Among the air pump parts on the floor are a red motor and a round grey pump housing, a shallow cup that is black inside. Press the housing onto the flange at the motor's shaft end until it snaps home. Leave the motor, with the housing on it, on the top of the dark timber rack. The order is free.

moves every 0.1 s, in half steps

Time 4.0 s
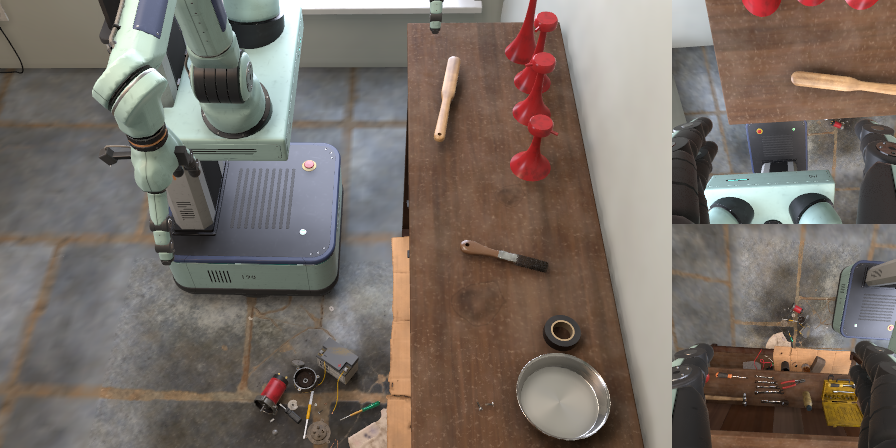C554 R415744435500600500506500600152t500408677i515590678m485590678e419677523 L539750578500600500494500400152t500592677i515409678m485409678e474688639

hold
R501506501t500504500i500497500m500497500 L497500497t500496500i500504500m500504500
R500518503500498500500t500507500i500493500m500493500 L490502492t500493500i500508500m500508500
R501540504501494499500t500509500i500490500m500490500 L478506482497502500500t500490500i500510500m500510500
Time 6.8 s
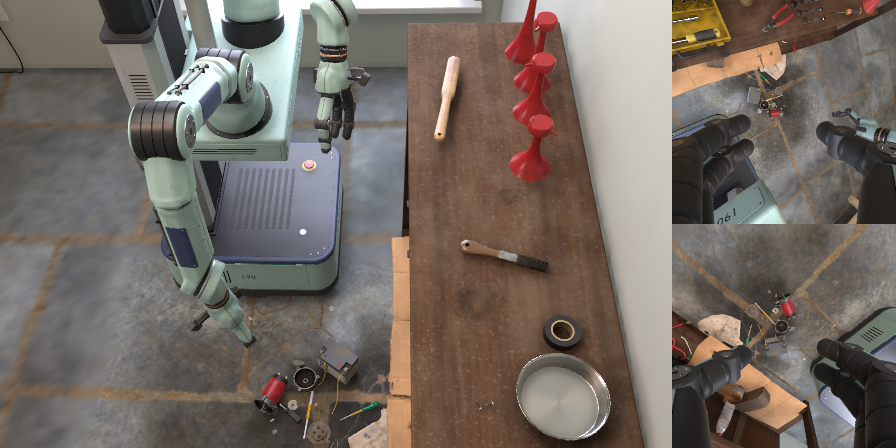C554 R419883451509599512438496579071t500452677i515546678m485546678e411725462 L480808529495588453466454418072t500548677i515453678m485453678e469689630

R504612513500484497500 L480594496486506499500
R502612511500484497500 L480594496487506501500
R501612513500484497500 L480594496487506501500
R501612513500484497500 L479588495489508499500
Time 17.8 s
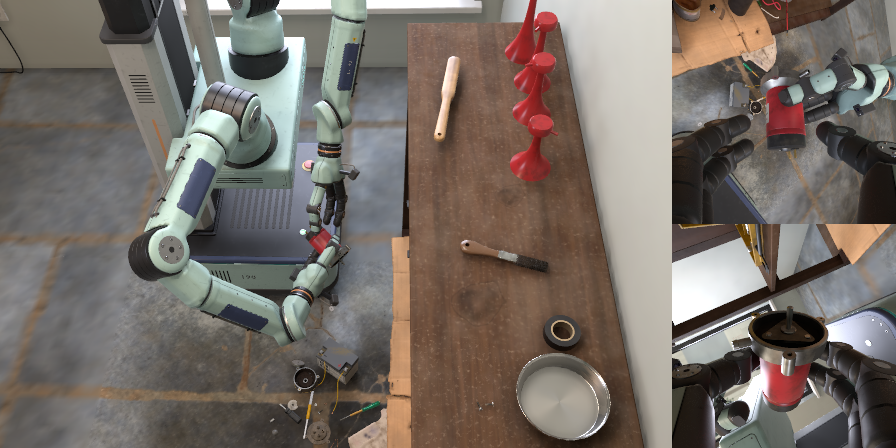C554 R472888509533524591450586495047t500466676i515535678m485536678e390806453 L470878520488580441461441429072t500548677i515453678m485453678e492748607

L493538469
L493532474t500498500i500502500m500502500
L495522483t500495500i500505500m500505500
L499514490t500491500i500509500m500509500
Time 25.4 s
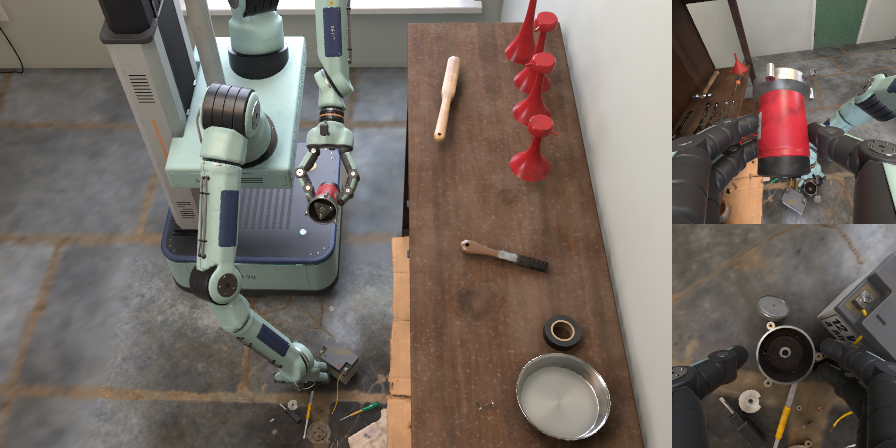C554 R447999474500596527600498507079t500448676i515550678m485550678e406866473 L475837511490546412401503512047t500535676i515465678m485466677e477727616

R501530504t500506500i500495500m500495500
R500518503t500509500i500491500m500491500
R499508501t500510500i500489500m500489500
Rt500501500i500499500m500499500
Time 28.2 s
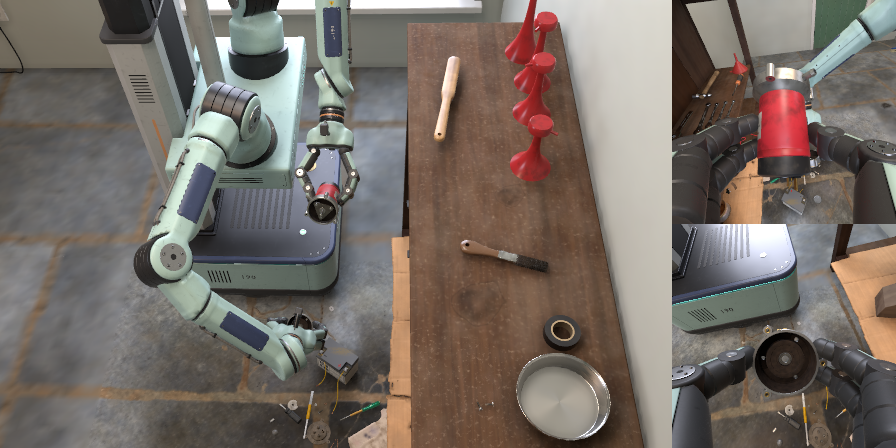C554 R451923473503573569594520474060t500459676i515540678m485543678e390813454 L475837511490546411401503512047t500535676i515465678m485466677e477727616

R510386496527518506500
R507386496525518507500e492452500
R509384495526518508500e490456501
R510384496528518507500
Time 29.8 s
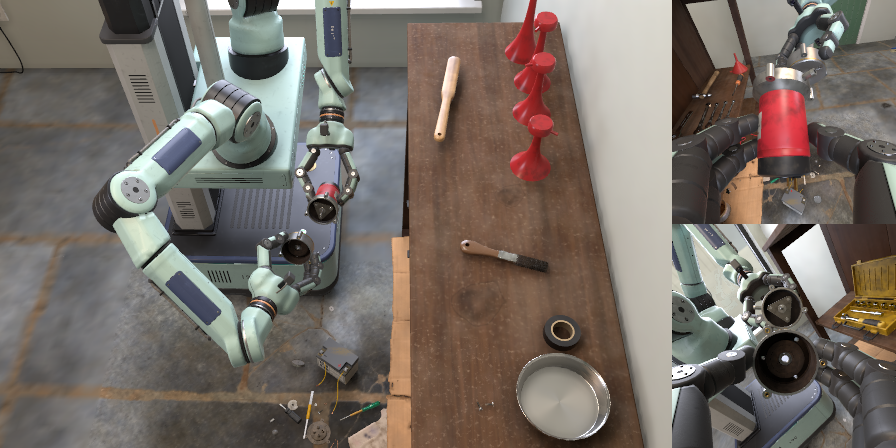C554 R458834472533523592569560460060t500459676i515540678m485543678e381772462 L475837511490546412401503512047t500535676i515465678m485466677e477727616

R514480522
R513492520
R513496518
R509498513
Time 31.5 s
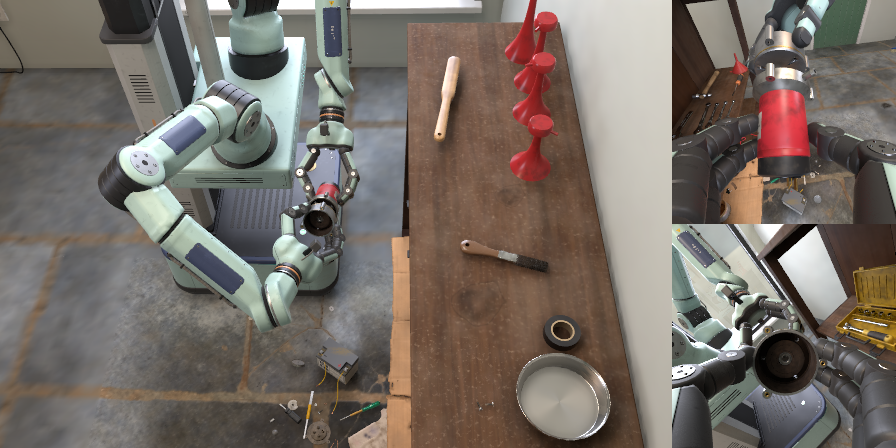C554 R470825484532527591566562458060t500459676i515540678m485543678e387758465 L475837511490546411401503512047t500535676i515465678m485466677e477727616

hold
hold
hold
R500500503
R501502507
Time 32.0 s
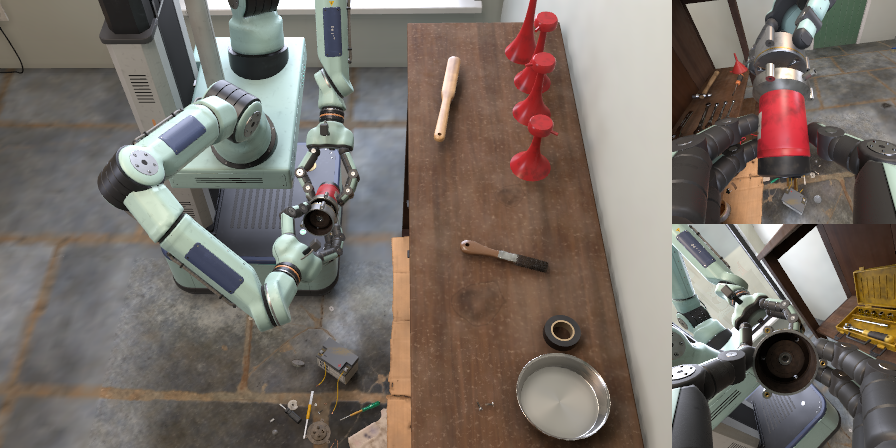C554 R470825484532527591566562458060t500459676i515540678m485543678e387758465 L475837511490546411401503512047t500535676i515465678m485466677e477727616

R502502509
R501502510e496506498
R501504510
R501504510
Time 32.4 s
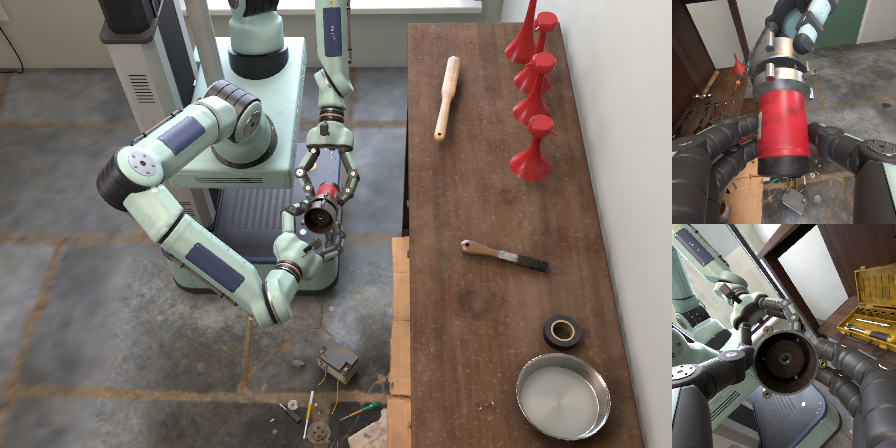C554 R471826486532527591566562458060t500459676i515540678m485543678e387759465 L475837511490546411401503512047t500535676i515465678m485466677e477727616

R501502510
R501502510
R501504510
R501504510
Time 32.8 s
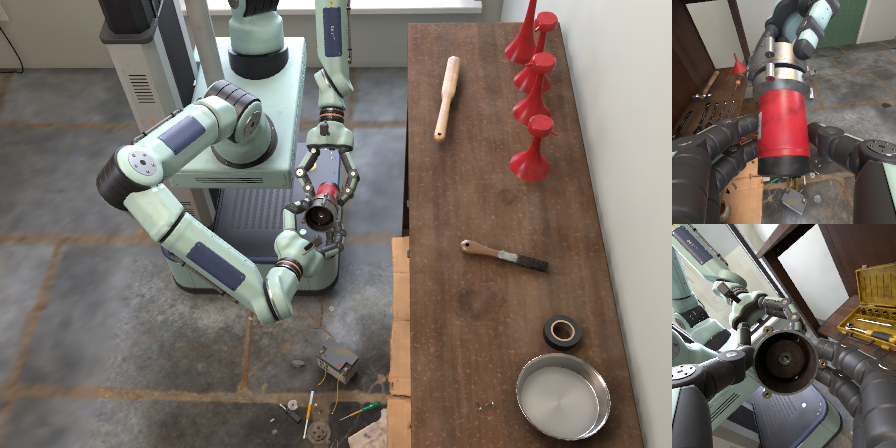C554 R471827488532527591566562458060t500459676i515540678m485543678e387758465 L475837511490546411401503512047t500535676i515465678m485466677e477727616

R501504510
R501502510
R502502511
R502502511
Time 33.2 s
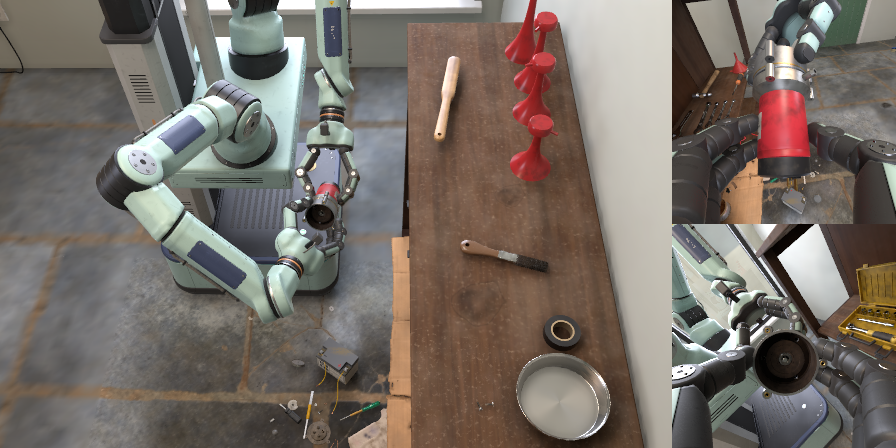C554 R471828490532527591566562458060t500459676i515540678m485543678e387758465 L475837512490546412401503512047t500535676i515465677m485466677e477727616

R502504511
R502506514
R502506514
R502506517
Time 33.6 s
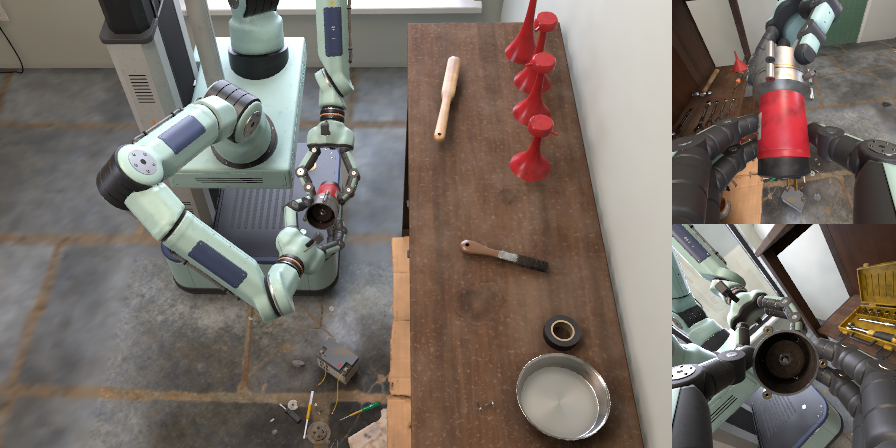C554 R471828491532527591566562458060t500459676i515540678m485543678e387758465 L475837513491546412401503512047t500535676i515465677m485466677e477727616

R500498500 L500498500500500500500
L500496500i500525493
hold
hold
hold
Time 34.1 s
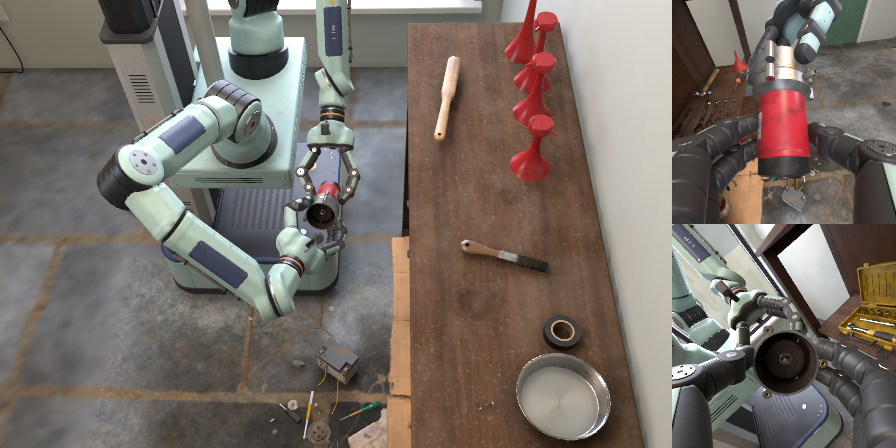C554 R471828491532527591566562458060t500459676i515541678m485543678e387758465 L475837513491546412401503512047t500535676i515465678m485466677e477727616

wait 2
R499498499
R499496496
R497494494
R499494493
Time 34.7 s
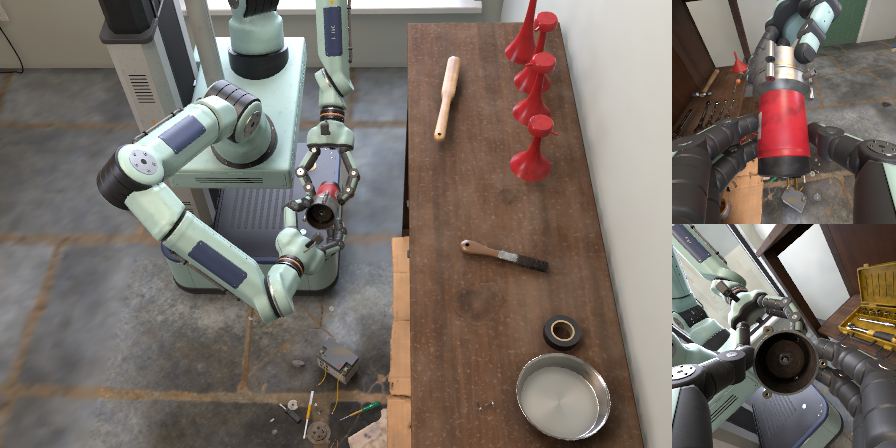C554 R471828490532527591566562458060t500459676i515541678m485543678e387758465 L475837512490546412401503512047t500535676i515465678m485466677e477727616

hold
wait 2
R499498499t500517497i500487498m500485498
R500500500t500499500i500499500m500499500
Ri500501500m500501500
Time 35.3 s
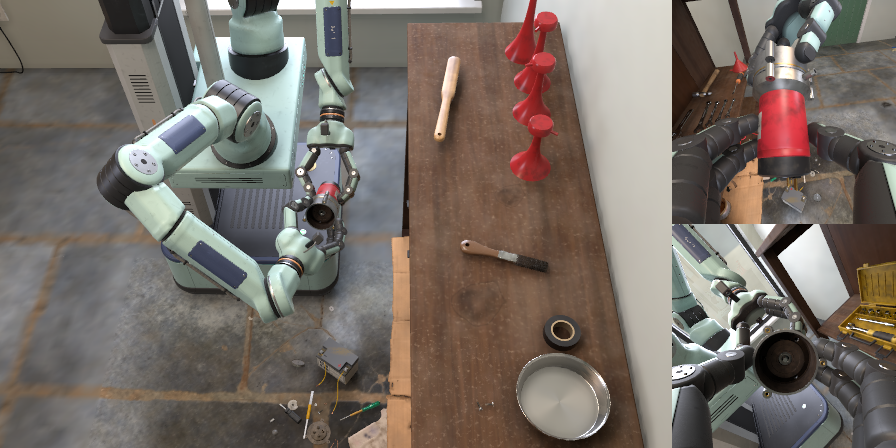C554 R471828490532527591566562458063t500457676i515542678m485544678e387758465 L475837512491546412401503512047t500535676i515465678m485466677e477727616

R500498500
Rt500500499
R499498499i500501500m500501500
R498494491t500495500i500504500m500504500
R495490480t500490501i500509500m500508500
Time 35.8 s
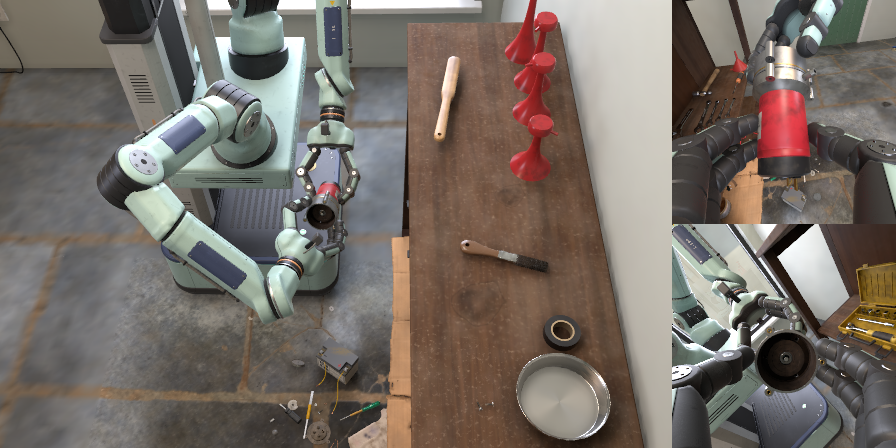C554 R471827489532527591566562458070t500454676i515546678m485549678e387758465 L475838513491546412401503512047t500535676i515465678m485466677e477727616

R495484462t500490501i500511500m500511500
R493482442i500507499m500509499 L500496500
R490492423i500502500m500503500 L503486497500498500500
R490504412m500498500e510552472 L507472496500496500500
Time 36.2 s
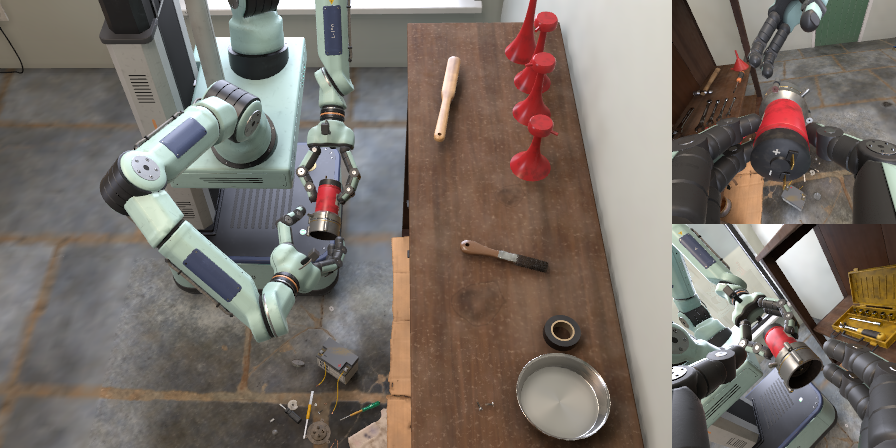C554 R469825476532527591566562458087t500446677i515553678m485557678e388760464 L475836512492547412401503511044t500534676i515467678m485466677e477727616

R492514410m500496500e514562468 L516448494501490501500
R494518419e518562470 L525424488504486502500
R496514442m500498500 L532404485507482502500
R497510464 L536394483507478502500
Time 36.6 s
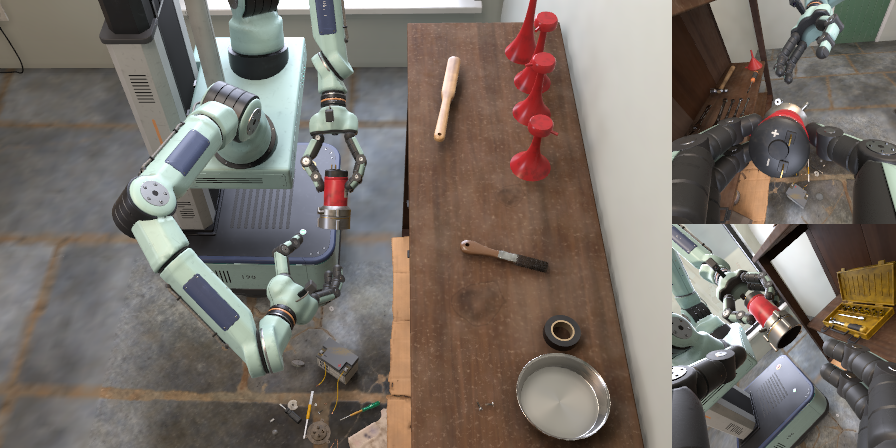C554 R468828460532527591566562458085t500446677i515553678m485554678e391772458 L481821510500551414400501500044t500534676i515468678m485466677e470719624

R498504486 L539388484507478502500
R500502497 L539386484507478502500
L541388482507478502500
L539390484507478502500
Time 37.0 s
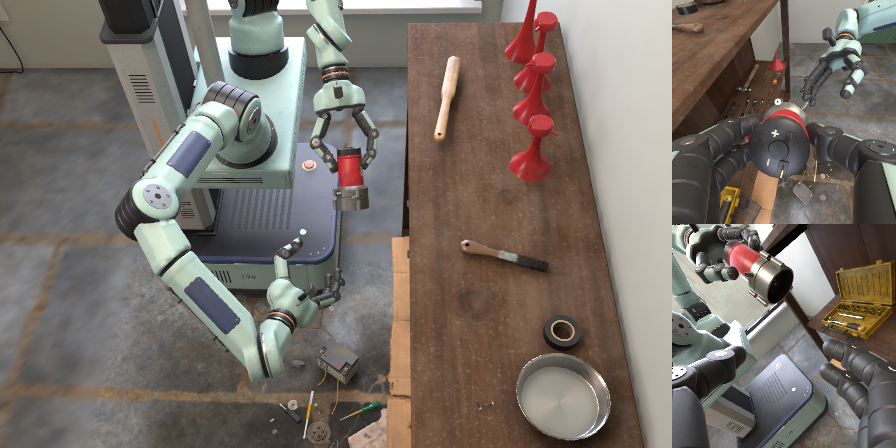C554 R468828459532527591566562458085t500446677i515553678m485554678e392774457 L490799506513556418401500484044t500534676i515468678m485466677e464712635

L545398481507478502500
L553408479507478502500
L562422473507476502500
L568434471506476500500e502508469
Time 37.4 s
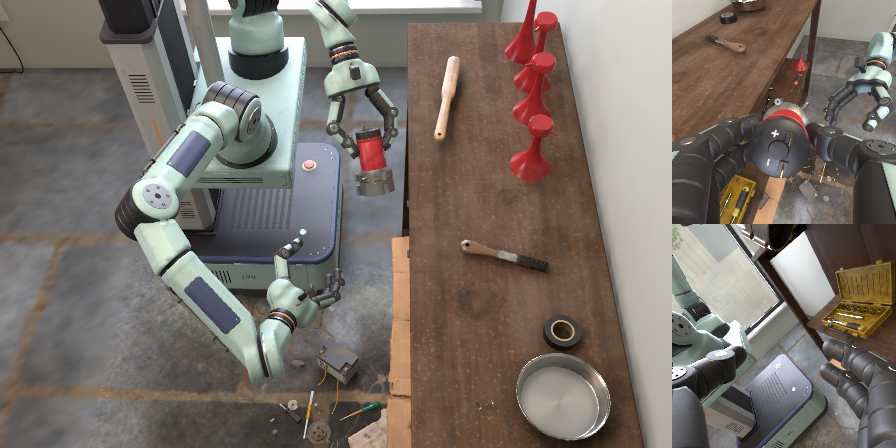C554 R468828459532527591566562458085t500446677i515553678m485554678e392773457 L502781501525562425405499468044t500534676i515468678m485466677e463711636

L577446468506478500500
L585458466506478500500
L598474462508476500500
R500500500 L612488463509474498500
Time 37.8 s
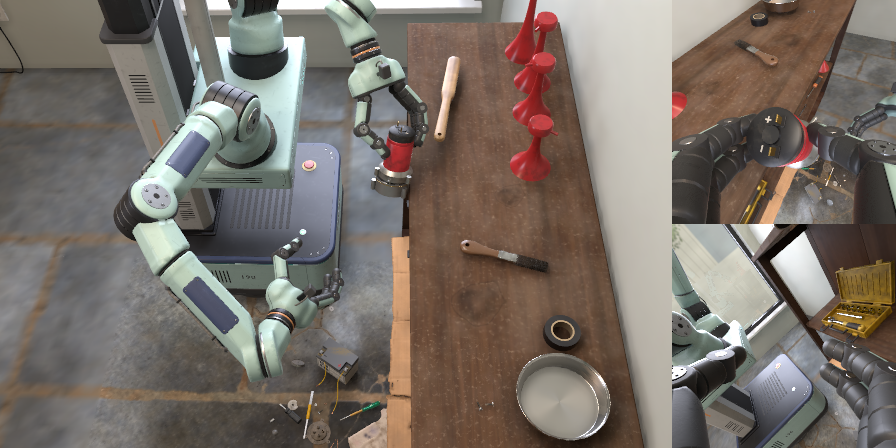C554 R468828459532527591566562458085t500446677i515553678m485554678e391773457 L517774493532567433411498455047t500536676i515467678m485467677e467717626

L612494466507476496500
L606498471506478495500
L584504470506482495500t500480493i500515496m500519495
L569518469507484496500t500523509i500484506m500485506
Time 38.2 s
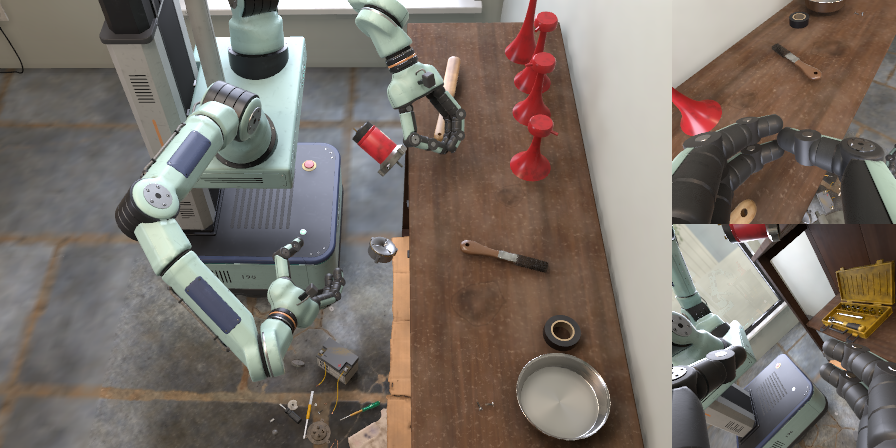C554 R468828460532527591566562458085t500446677i515553678m485554678e392773457 L538773488542570442418502443000t500505666i515490671m485490671e472727611

R499500499 L552530474506488497500t500525510i500481507
L527526489t500522508
hold
hold
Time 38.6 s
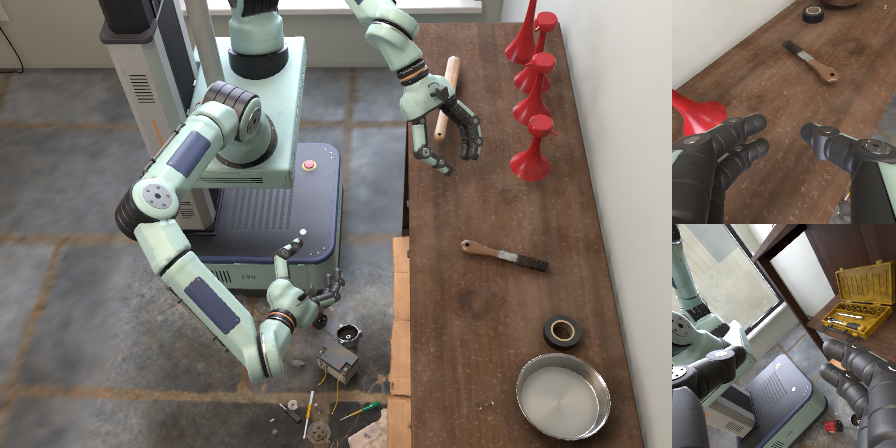C554 R468828459532527591566562458085t500446677i515553678m485554678e392773457 L543777485544571445420503440036t500530677i515471678m485472678e474734603

L500500500
hold
hold
hold
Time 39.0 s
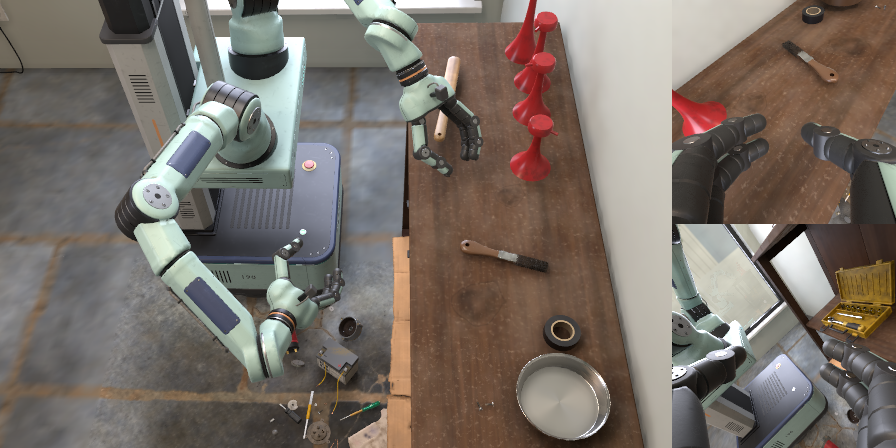C554 R468828459532527591566562458085t500446677i515553678m485554678e392773457 L543777485544571445420503440037t500531677i515471678m485471678e473734603

R500500500 L500500500
hold
hold
hold
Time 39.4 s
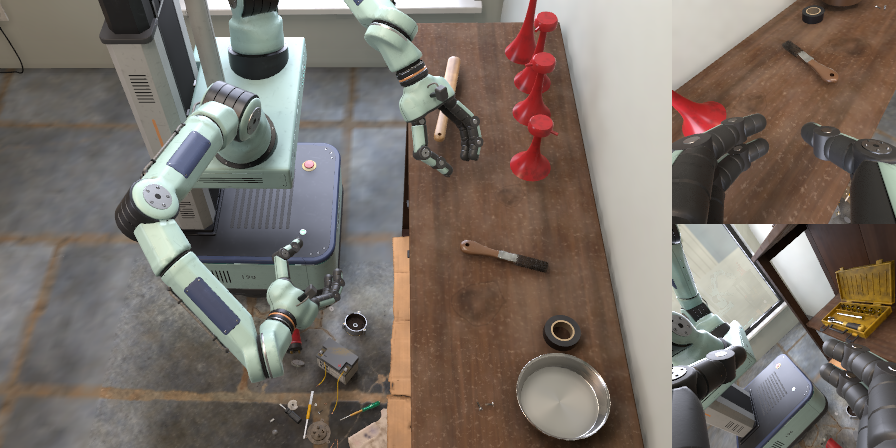C554 R468828459532527591566562458085t500446677i515553678m485554678e392774457 L543777485545571445420503440037t500531677i515471678m485471678e473734603

hold
hold
hold
hold
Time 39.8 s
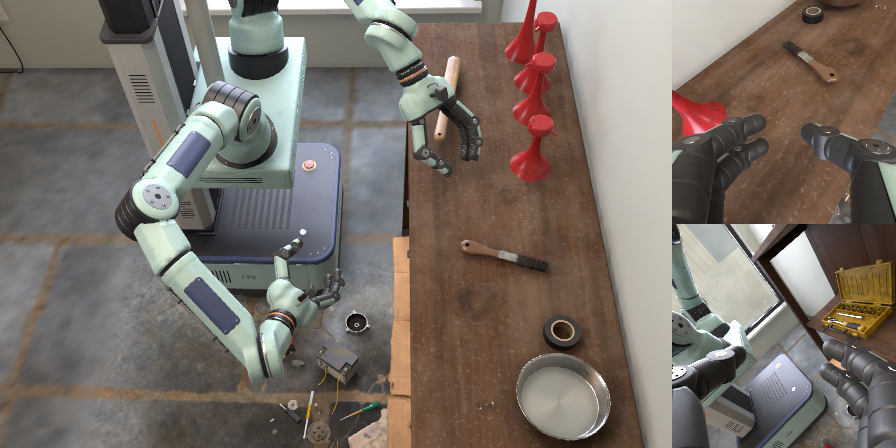C554 R468828459532527591566562458085t500446677i515553678m485554678e392774457 L543777485545571445420503440037t500531677i515471678m485471678e473734603

hold
hold
hold
R497504503499498499500t500502500i500498500m500498500 L491498505t500503500i500497500m500497500
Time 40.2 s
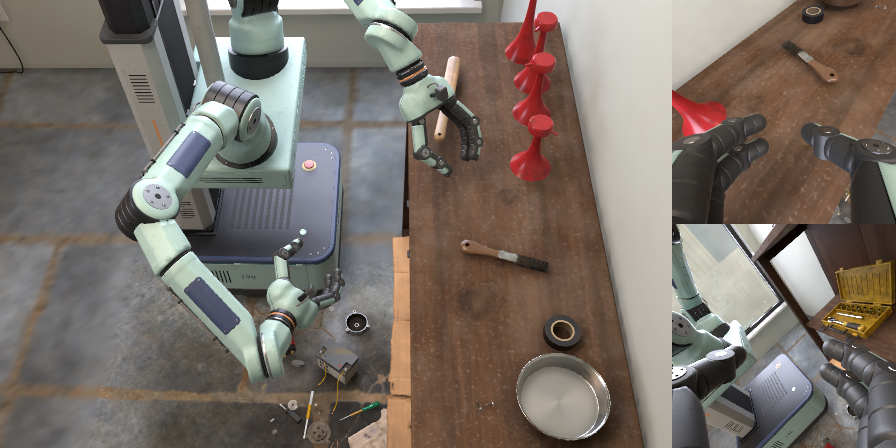C554 R468828459532527591566562458085t500446677i515553678m485554678e392774457 L543778485545571445420503440037t500531677i515471678m485471678e473734603

R495512507497496497500t500505500i500495500m500495500 L477494510501502501500t500506500i500494500m500494500
R491526511493494495500m500495500 L454488518504502502500t500509500i500491500m500491500
R489540515492492494500t500504500i500495500m500495500 L434486525506502503500t500510500i500489500m500489500
R483554520489488491500t500507500i500495500m500495500 L413482533506504503500t500511500i500489500m500489500
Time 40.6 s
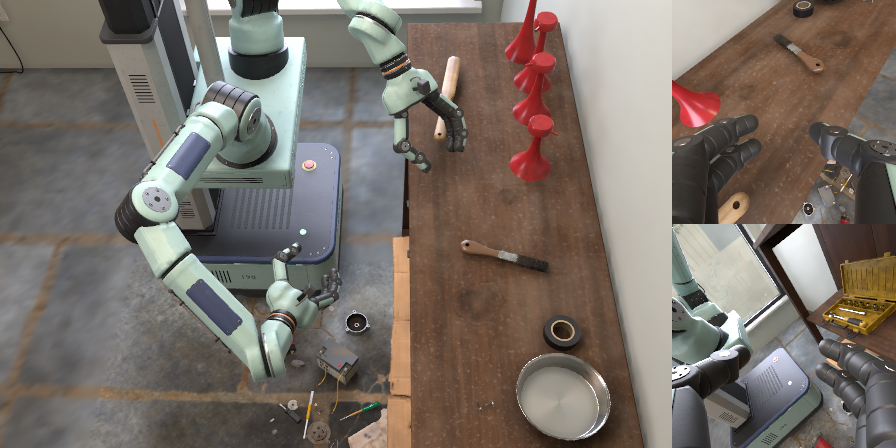C554 R466835462529530591571558459074t500451677i515548678m485548678e391775457 L532775489543573446419504441058t500541677i515461678m485461678e469728608

R480564526485484489500t500501500i500499500m500499500 L403480536507504505500t500511500i500489500m500488500
R477572529484482488500i500499500m500499500e492522497 L398480539508504506500t500509500i500491500m500490500
R476576530482480486500t500498500e487526498 L398482539508504506500i500494500m500494500
R476578530482480486500e486524499 L402488538510504505500
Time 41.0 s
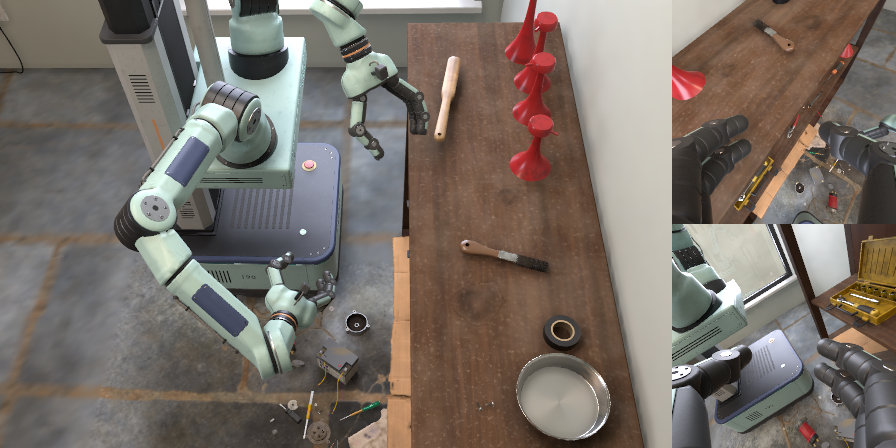C554 R461851468520538591581546463072t500452677i515546678m485547678e389780456 L511772497539576448417504444078t500551677i515451678m485450678e459717617

R476576530481482488500e489518499 L409494537510504505500
R475576528481482488500e489520499 L419506533508504506500
R474576531481480488500e483522502 L429520532508504506500
R476576530481480488500 L438532527508504506500
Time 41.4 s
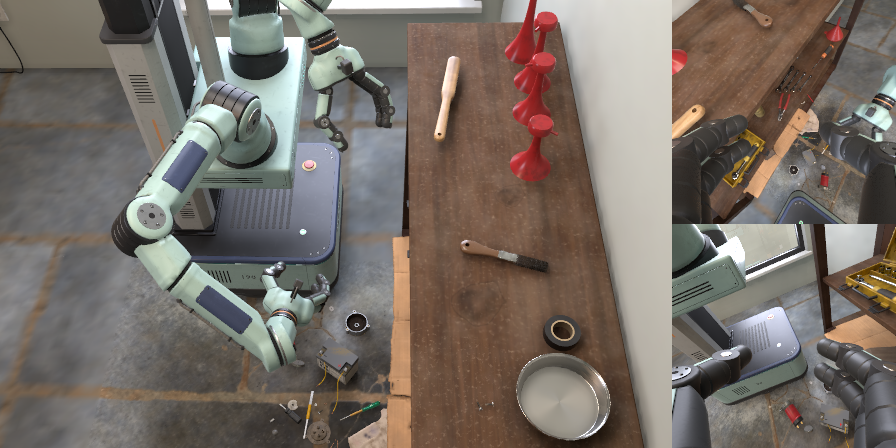C554 R456867474511547587589534470072t500452677i515546678m485547678e387785456 L494774504535580451416504446079t500552677i515450678m485450678e451712624

R476576530482482486500 L446544524510504505500
R476576530482482486500 L458556522510504505500
R476576530481482488500 L469568520507504505500
R476576530481482488500e486528502 L481582517507504505500
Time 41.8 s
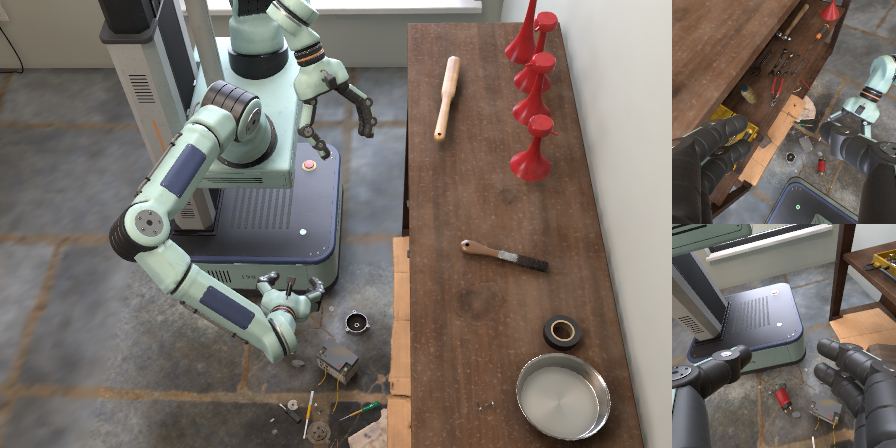C554 R450883480505557582595522479072t500452677i515546678m485547678e384790456 L486787509531583455414505449079t500552677i515450678m485450678e449710626

R476576530482480486500e480530505 L489594515507504505500
R474576531482480486500e484532503 L495604513508504506500
R474576531481482488500e487528504 L499608511507504505500
R474576531481482488500e484526506 L502610511507504505500e523522469
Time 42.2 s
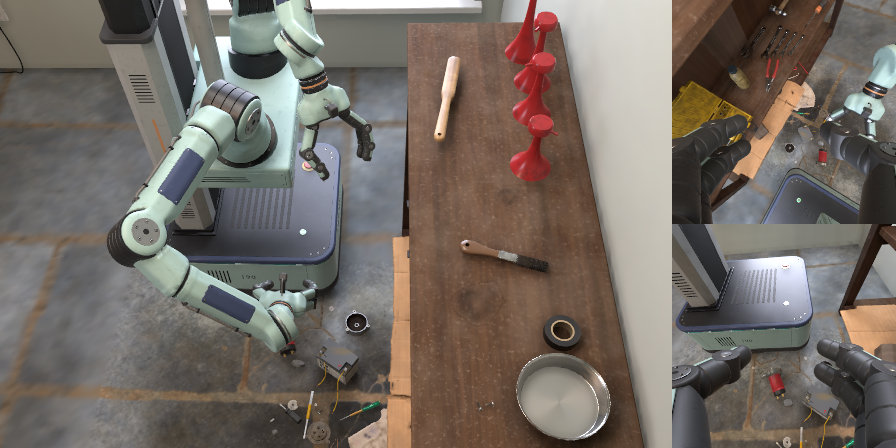C554 R445900487500566575599511491072t500452677i515546678m485547678e381796457 L485808511528587458413505451079t500552677i515450678m485450678e451712621

R476576530482482486500e484528506 L501610510507504505500e524528464
R476576530482480486500e484530506 L504612510507504505500e523530460
R474576531482480486500 L502612511507504505500
R476576533481482488500 L501610513507504505500
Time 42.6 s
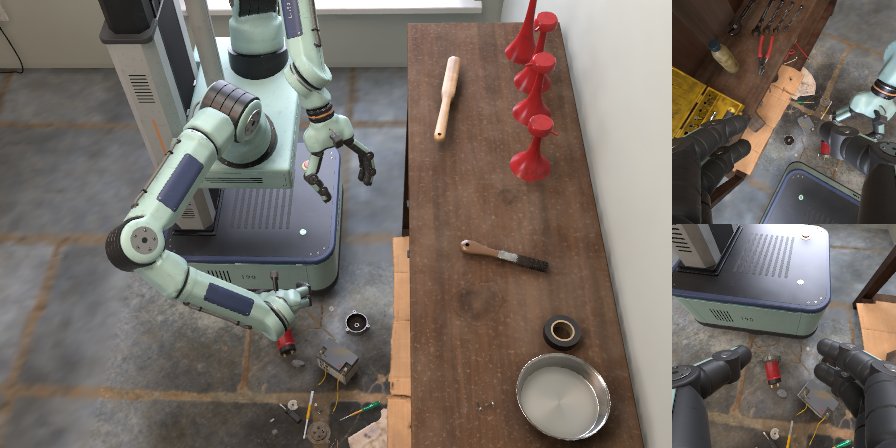C554 R440917493497575566600500504072t500452677i515546678m485547678e378803458 L486832513524590463411504454079t500552677i515450678m485450678e456719613

R476576530481482488500e485530508 L502610511507504505500
R474576531482482486500e482536510 L502610511507504505500
R474574531482482486500e485538511 L502610511507504505500
R477568529484484488500 L502610511506504503500
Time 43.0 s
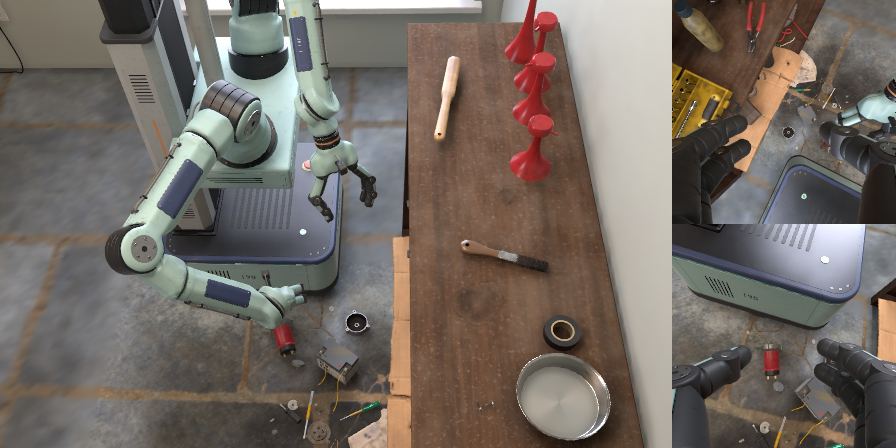C554 R435933499497583556598492517072t500452677i515546678m485547678e375811460 L486855516520592467410504457079t500552677i515450678m485450678e460727602

R480558526485484489500e501520501 L502610511506504503500
R482548519488488492500e513504494 L501610510507504505500
R487538515489490494500 L502610511507504505500
R492526510493494495500 L504610510506502503500
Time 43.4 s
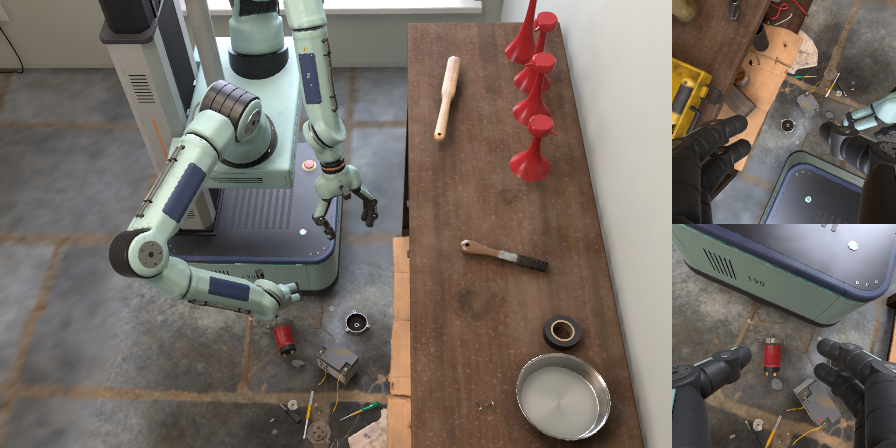C554 R431942503497587549596488526072t500452677i515546678m485547678e376814460 L486879518516594471409503460079t500552677i515450678m485450678e463740591

R494514505497496497500 L502610511506504503500
R497506503 L501610510507504505500
R499502501 L504610510507504505500
L502610511506504503500
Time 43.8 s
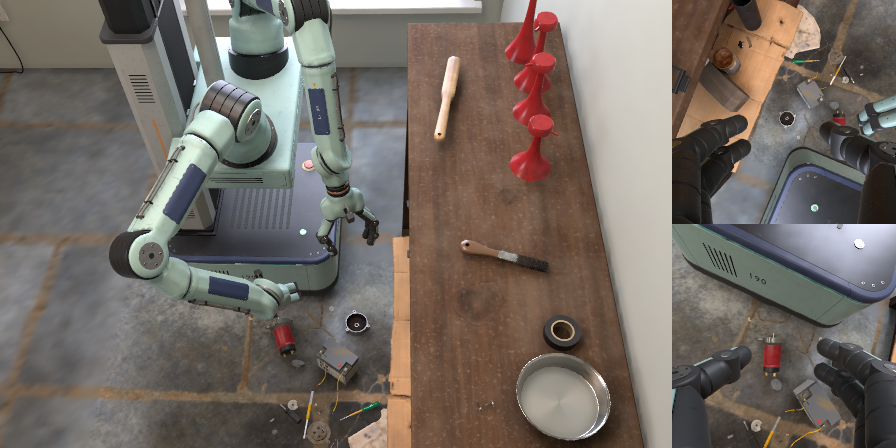C554 R431944503497587549595488528072t500452677i515546678m485547678e376815460 L487902520512596476407502462079t500552677i515450678m485450678e467756581

L502610511506504503500e524586470
L502610511506504503500e528592474
L504610510505504506500e527596479
L501608510505504506500e523596484
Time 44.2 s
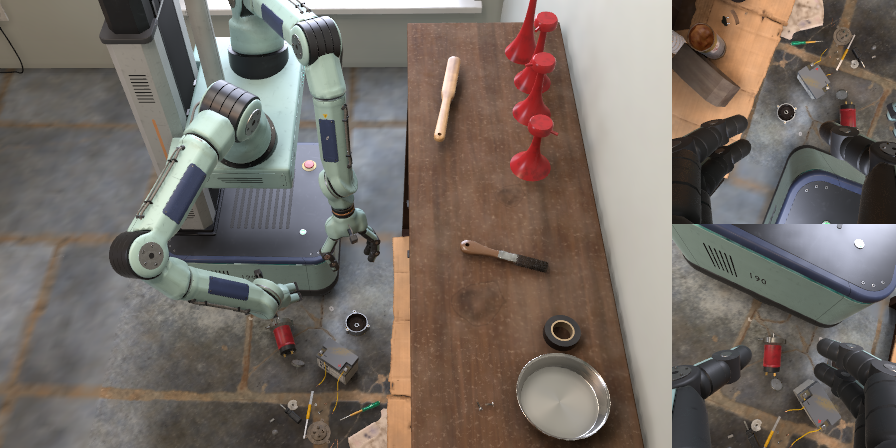C554 R431944503497587549595488528072t500452677i515546678m485547678e376815460 L487925522508598480406501465079t500552677i515450678m485450678e473775576

L501602510506502503500e520592490
L500586508504502502500
L501568507501502501500
L501546504501502501500
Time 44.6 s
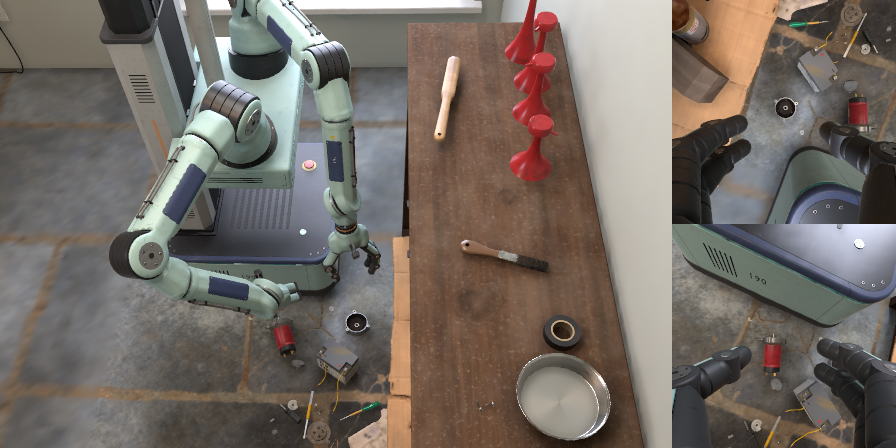C554 R431944503497587549595488527072t500452677i515546678m485547678e376815460 L487942524506598483406500466079t500552677i515450678m485450678e477793574

L503528503
L500512500
L500504500500500500500
hold
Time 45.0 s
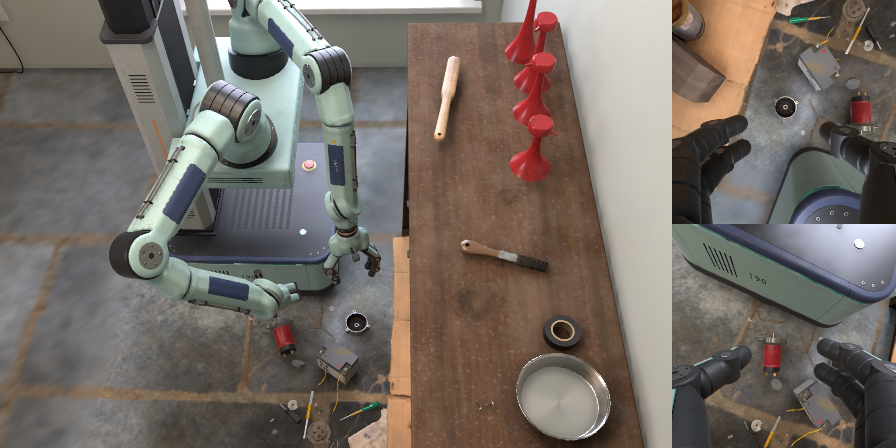C554 R431944503497587549595488527072t500452677i515546678m485547678e376815460 L487945524506598484406500467079t500552677i515450678m485450678e477797574

hold
hold
R500502500 L500502500
R500510500e500508500 L500510500e500510500
R500520500e500520500 L500520500e500520500
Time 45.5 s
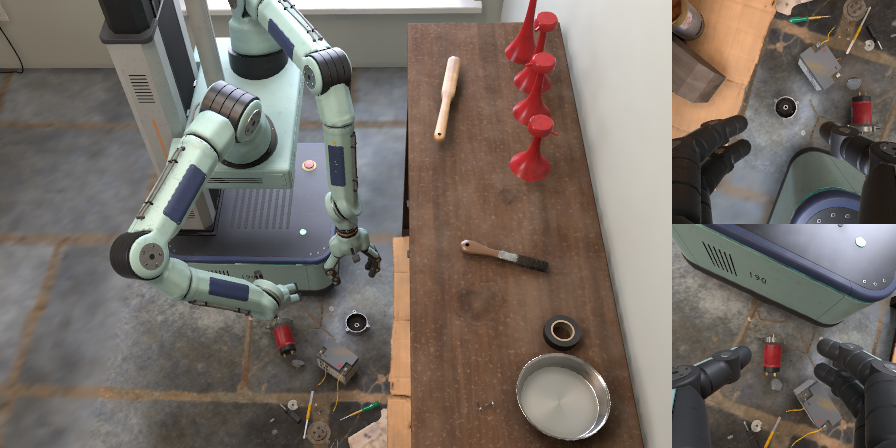C554 R431945503497587549595488527072t500452677i515546678m485547678e376816460 L487946524506598484406500467079t500552677i515450678m485450678e477797574

R500532500e500532500 L500532500e500532500
R500542500e500540500 L500542500e500542500
R500546500e501544499 L500546500e500546500
R500548500e500546500 L500548500e499548499
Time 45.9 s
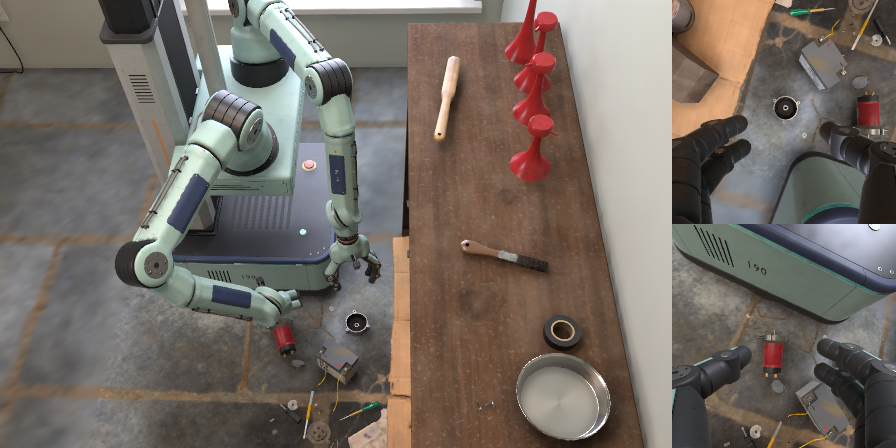C554 R431954503497587549595488527072t500452677i515546678m485547678e376824460 L487955524506598484406500467079t500552677i515450678m485450678e478806574

R500544500e500542500 L500544500e499544499
R500536500e500534500 L500534500e499536501
R500536500497500500500e500534500 L500534500e500534500
R500534500e500534500 L500534500e500534500
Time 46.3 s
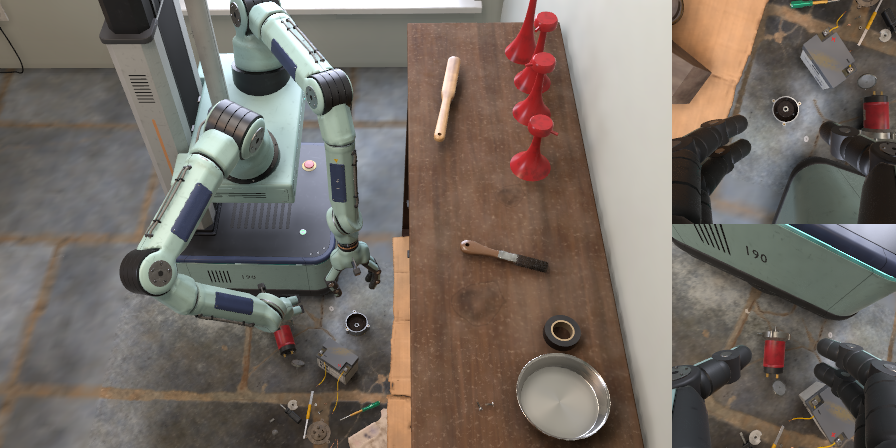C554 R431962503497588548595488527072t500452677i515546678m485547678e377832460 L487963524506598484406500467079t500552677i515450678m485450678e477814574

R499534501500500500500e500534500 L499536501e500536500
R500532500e499532499 L500532500e500532500
R500540500e500540500 L500540500e500540500
R500538500e500540500 L500538500e500540500
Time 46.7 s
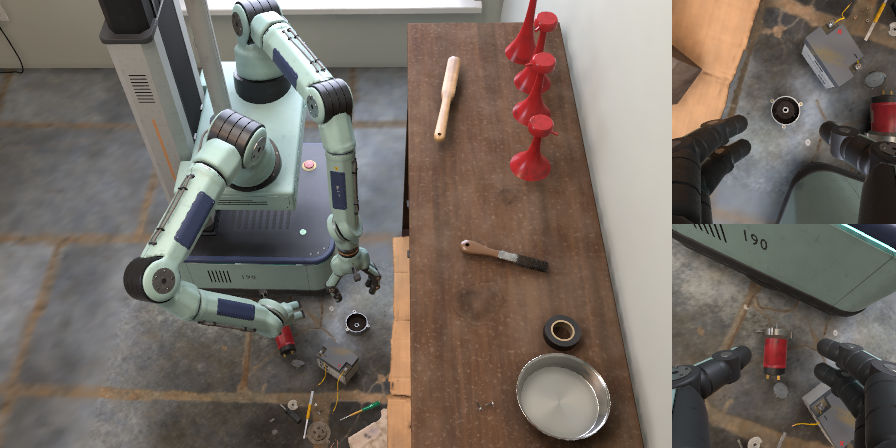C554 R431970503497588548595488527072t500452677i515546678m485547678e377840460 L487971524506598484406500467079t500552677i515450678m485450678e477822574

R500540500e500540500 L500540500e500540500
R500538500e500538500 L500538500e499538499
R500538500e500538500 L500538500e500538500
R500538500e500538500 L500538500e500538500
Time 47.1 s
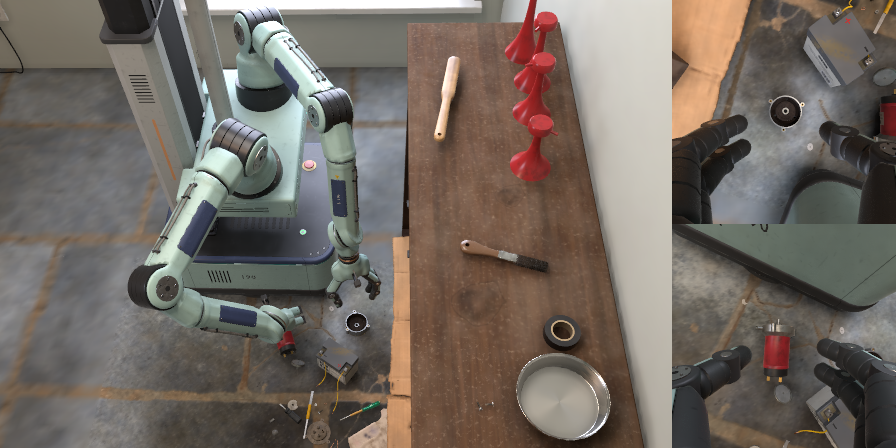C554 R431978503497588548595488527072t500452677i515546678m485547678e377848460 L487979524506598484406500467079t500552677i515450678m485450678e477830574

R500536500e500538500 L500536500e500536500
R500538500e500538500 L500538500e500538500
R500538500e500538500 L500538500e500538500
R500536500e500538500 L500538500e500538500
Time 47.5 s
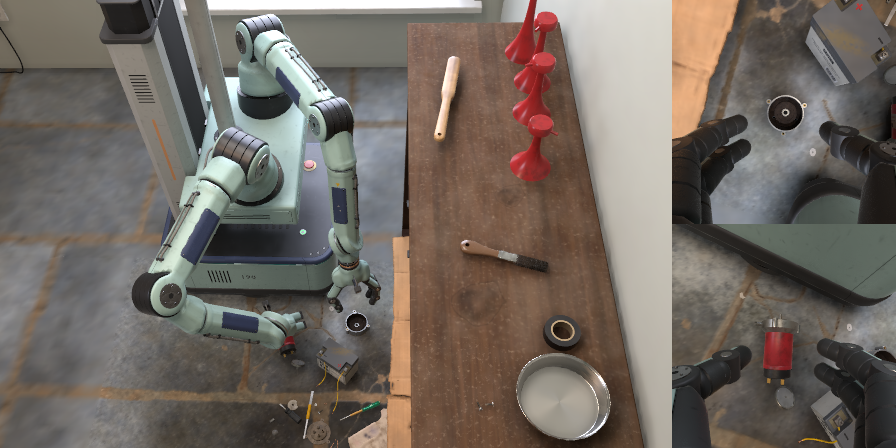C554 R431986503497588548595488527072t500452677i515546678m485547678e377856460 L487987524506598484406500467079t500552677i515450678m485450678e477838574

R500536500e500538500 L500538500e500538500
R500536500e500538500 L500536500e500536500
R500532500e497534500 L500530500e500530500
R500520500e497524500 L500520500e500520500
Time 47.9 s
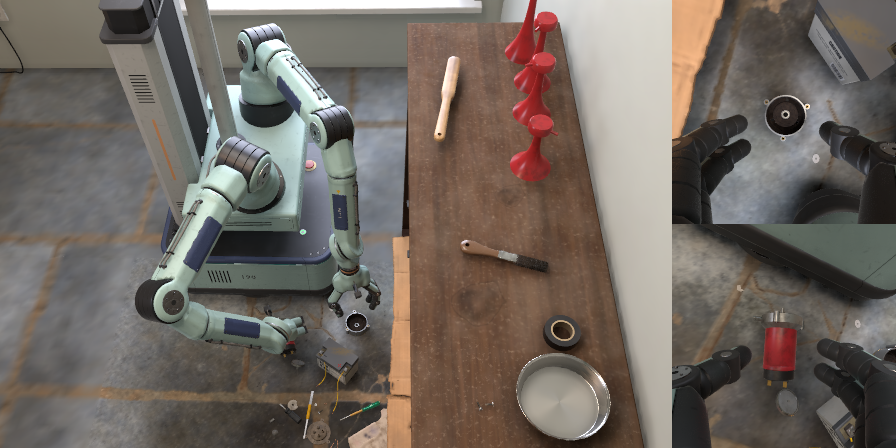C554 R431993503497588548595488528072t500452677i515546678m485547678e376864460 L487994524506598484406500467079t500552677i515450678m485450678e477845574

R500508500
hold
hold
hold
hold
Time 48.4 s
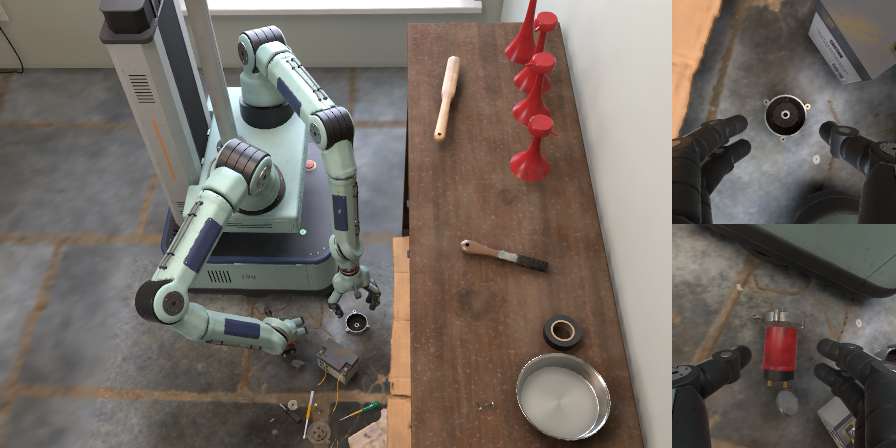C554 R431994503497588548595488527072t500452677i515546678m485547678e376865460 L487995524506598484406500467079t500552677i515450678m485450678e477846574

R500508503 L500510497
R498520507 L500520497
R498536513499500501500 L500538494
R496548517496500501500 L500552492
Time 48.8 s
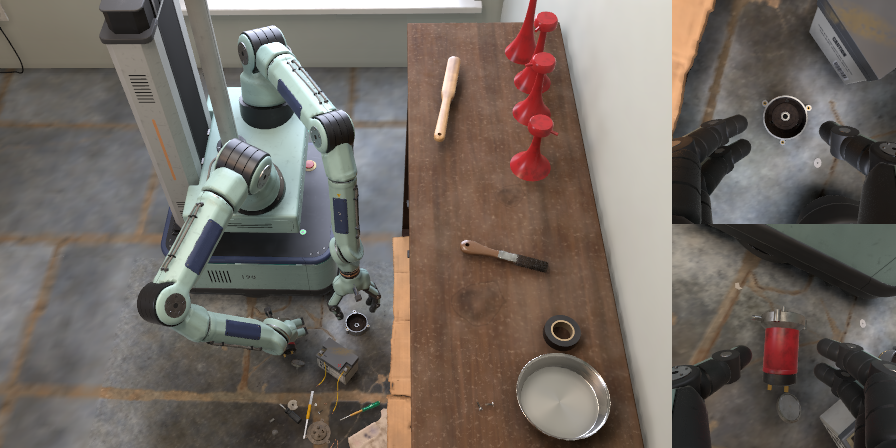C554 R430998505497588548595488527072t500452677i515546678m485547678e377868460 L487999523506598484406500467079t500552677i515450678m485450678e478851574

R498556518e507550507 L500560492
R496556517e504552510 L502558493
R499548514499500501500e505544509 L502552493
R499540511t500502500i500498500m500498500 L502544496t500498500i500502500m500502500
